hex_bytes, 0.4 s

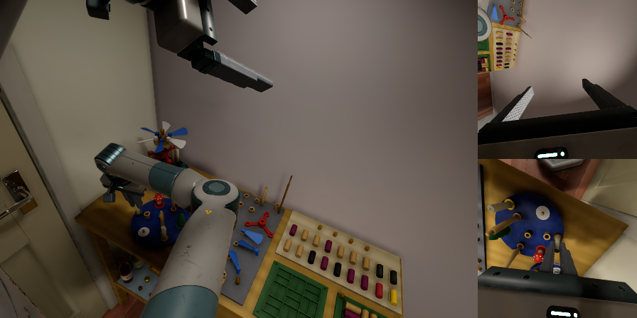R -272 726 589, 4 97 23, -98 0 19, 13. L 37 106 417, 69 44 58, -24 -61 75, 128. Base. Camera 1610, 8 63 77, 99 -12 0

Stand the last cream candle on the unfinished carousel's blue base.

8088037FA80480B7FECEC800800800800800800000800800800
